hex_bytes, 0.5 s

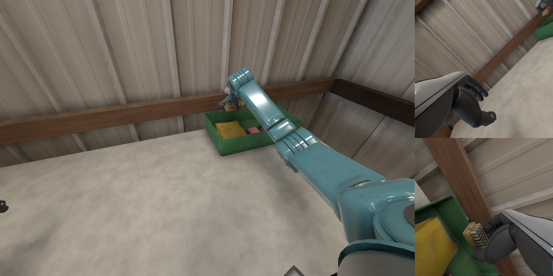R 128 342 686, 33 90 29, -32 -18 93, 31, tips 15 22 124, 21 68 125, 4 68 125. L -432 333 147, -8 91 40, 19 41 -89, 37, tips 15 -21 124, 21 -73 125, 4 -73 125. Base. Head -32 38. Camera 509, 0 62 79, 100 0 0

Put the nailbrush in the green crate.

800800800800800800D538008008008008008008008008008008008008008008009BA8008008008008008008008008007B8718800800800
